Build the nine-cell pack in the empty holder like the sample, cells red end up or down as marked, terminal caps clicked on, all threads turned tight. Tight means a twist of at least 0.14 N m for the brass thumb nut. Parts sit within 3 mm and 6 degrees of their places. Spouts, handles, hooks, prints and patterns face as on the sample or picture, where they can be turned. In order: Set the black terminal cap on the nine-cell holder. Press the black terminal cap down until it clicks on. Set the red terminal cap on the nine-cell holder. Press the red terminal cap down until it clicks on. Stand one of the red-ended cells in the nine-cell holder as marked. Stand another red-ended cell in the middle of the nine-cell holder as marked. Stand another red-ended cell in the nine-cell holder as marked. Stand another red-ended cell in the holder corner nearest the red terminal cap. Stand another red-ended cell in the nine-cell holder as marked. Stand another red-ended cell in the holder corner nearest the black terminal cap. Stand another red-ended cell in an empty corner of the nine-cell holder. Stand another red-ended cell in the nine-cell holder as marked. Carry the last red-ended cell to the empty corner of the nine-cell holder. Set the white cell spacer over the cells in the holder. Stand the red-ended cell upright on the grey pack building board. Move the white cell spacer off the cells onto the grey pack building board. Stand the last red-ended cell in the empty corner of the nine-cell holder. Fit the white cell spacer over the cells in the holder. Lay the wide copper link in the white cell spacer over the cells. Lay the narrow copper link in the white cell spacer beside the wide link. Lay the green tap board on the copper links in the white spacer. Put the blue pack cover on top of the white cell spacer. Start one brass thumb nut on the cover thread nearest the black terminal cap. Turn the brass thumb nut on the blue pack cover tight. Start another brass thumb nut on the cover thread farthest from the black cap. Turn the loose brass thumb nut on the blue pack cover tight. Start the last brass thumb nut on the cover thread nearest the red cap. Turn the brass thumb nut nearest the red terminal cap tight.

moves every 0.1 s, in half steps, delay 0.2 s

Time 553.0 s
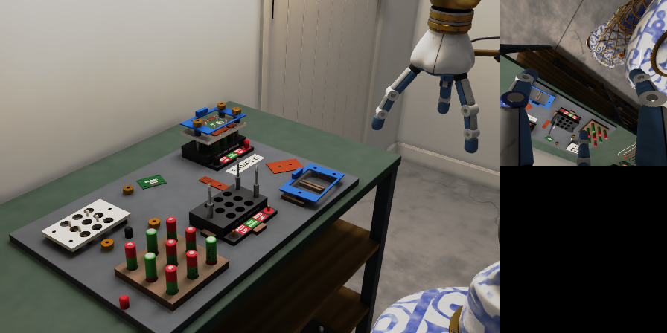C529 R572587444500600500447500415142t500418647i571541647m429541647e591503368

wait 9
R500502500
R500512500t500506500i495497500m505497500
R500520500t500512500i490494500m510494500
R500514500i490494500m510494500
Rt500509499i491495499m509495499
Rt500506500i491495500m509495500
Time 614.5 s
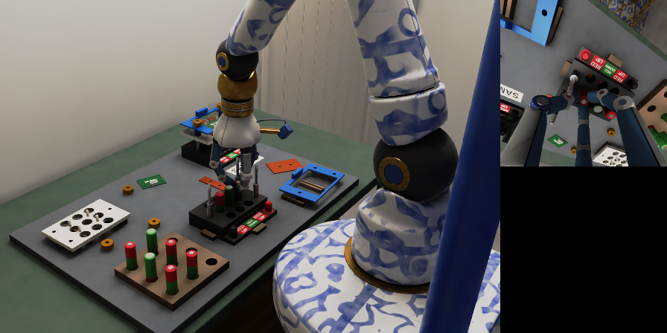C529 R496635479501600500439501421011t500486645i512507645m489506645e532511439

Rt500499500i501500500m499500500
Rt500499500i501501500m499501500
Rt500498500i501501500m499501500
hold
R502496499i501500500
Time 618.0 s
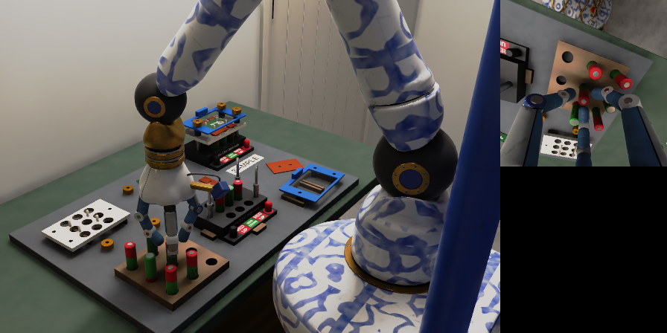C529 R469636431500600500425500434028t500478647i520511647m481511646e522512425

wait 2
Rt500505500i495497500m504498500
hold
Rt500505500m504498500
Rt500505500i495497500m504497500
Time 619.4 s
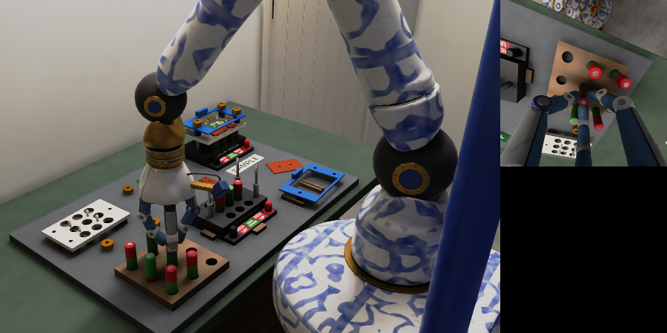C529 R469635431500600500425500434011t500486645i512507646m488507646e522512425

R508452512500510500500i476486483m524487483
R524442532502526499500
R543444555502542499500
R557458573500556500500
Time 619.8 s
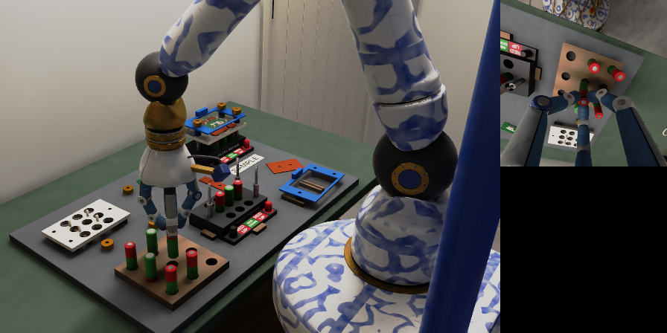C529 R470626433500600500422500438011t500486645i512507646m488507645e528509423

R563466585499566498500
R565470589499568498500
R564470587502568499500
R566470586502570499500
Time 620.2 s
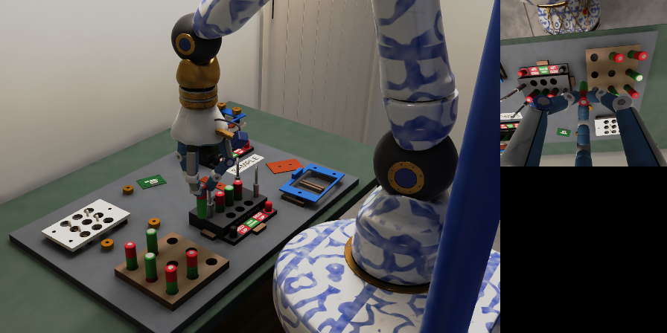C529 R484616452500600499401499483011t500486645i512507646m488507645e542505422

R564476587502568499500
R562490584501564497500
R547520565501550497500i477487484
R524560532502524499500
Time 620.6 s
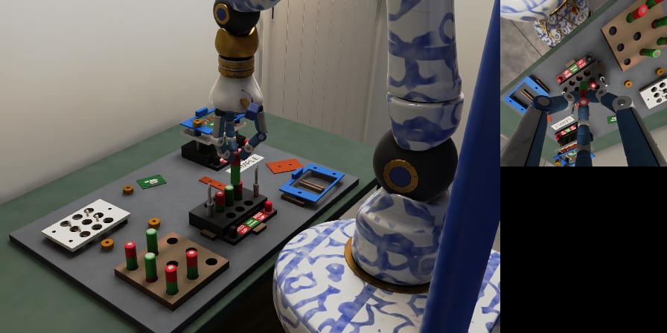C529 R497612469499600500404499528011t500486645i512507646m488507645e547504422

R505572508502506499500
R500550500
R501528497
R499516498
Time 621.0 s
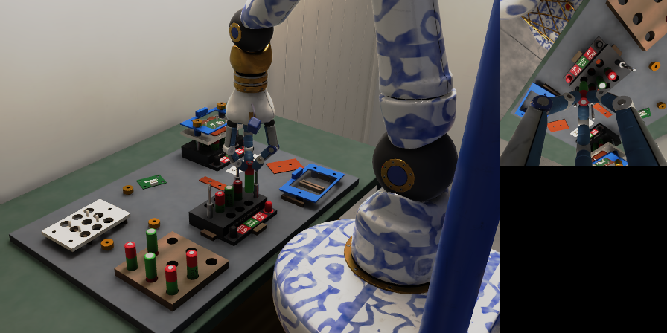C529 R501623475500600499410501544011t500486645i512507646m488507645e542506428

R497510499
R500504500
hold
R500500500
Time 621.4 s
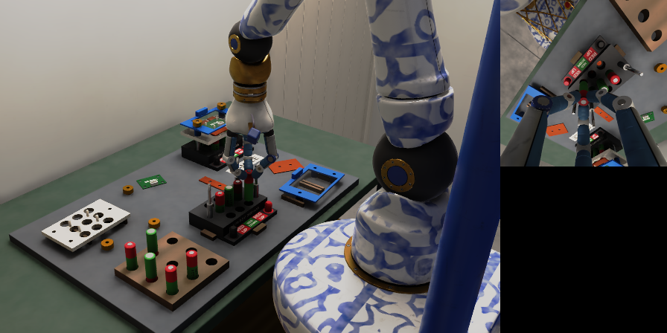C529 R501626475500600500410500544011t500486645i512507646m488507645e539507430

hold
R500500500
hold
R500502500
R500506500
R500510500
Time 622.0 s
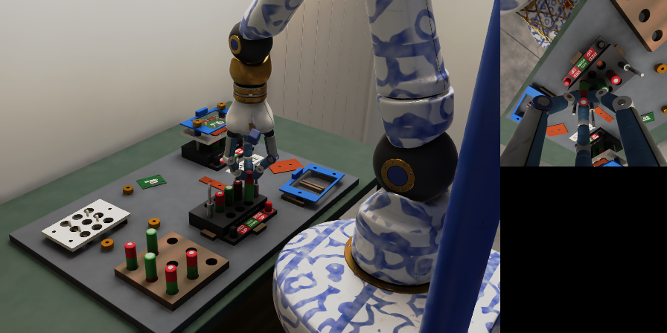C529 R501627475500600500410500544011t500486645i512507646m488507645e539507430

R500512500
R500510500
R500510500
R500510500
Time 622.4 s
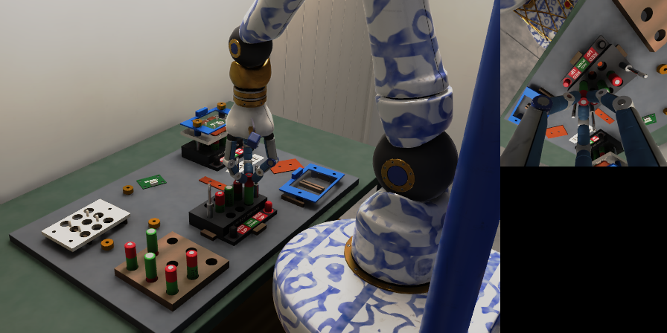C529 R501629475500600500410500544011t500486645i512507646m488507645e538507431

R500510500
R500510500
R500512500
R500512500
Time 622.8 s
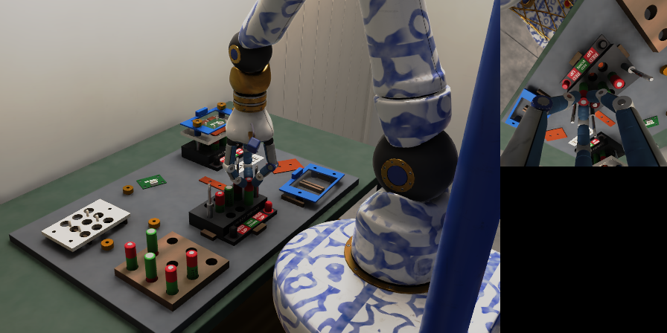C529 R501631475500600500410500544011t500486645i512507646m488507645e536508433

R500510500
R500510500
R500508500
R500506500
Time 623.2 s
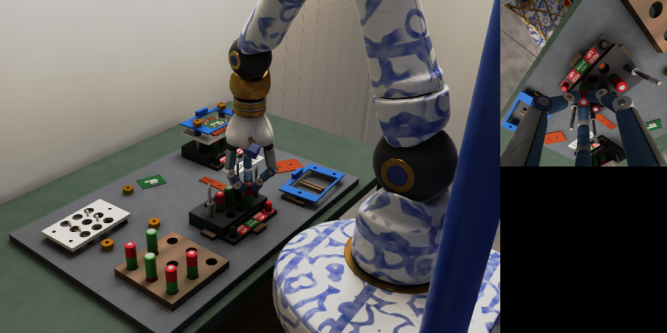C529 R501634475500600500410500544011t500486645i512507646m488507645e535509434

R500504500e492502498
R500500500
hold
R500500500
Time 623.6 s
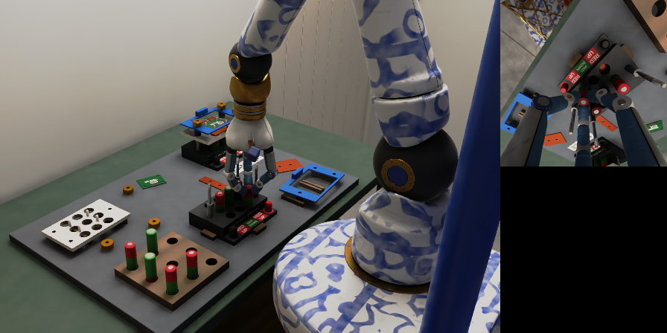C529 R501635475500600500410500544011t500486645i512507646m488507645e534509434

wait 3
Rt500516491i478489486m522489485
Rt500508496i490495494m511495494
Rt500499500i500500501m500500501
Ri501500500m499500500
Rt500498500i501500500m499500500
Rt500498499i502501499m499501499
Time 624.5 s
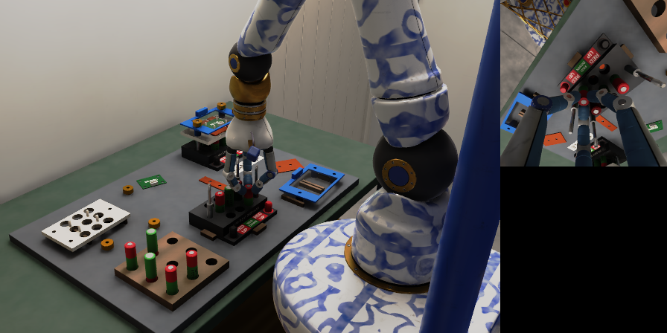C529 R501635475500600500410500544013t500486646i513507646m487508646e534509434

Rm499501499
Rt500499500
hold
R500486500t500499501i501501501m499501501
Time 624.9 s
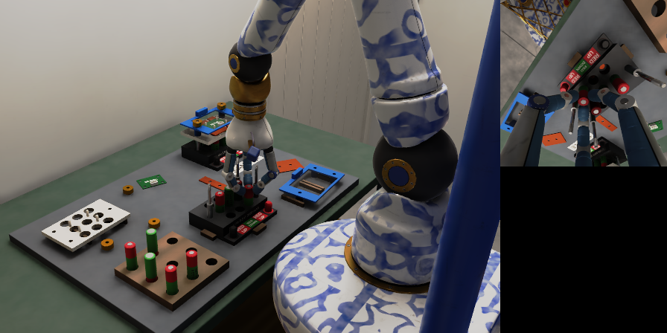C529 R501635475500600500410500544018t500483645i515508646m485508645e534509434

R500464500t500499501i502501501m498501501
R489442490t500498501
R474426479500502500500
R450442456i501501500
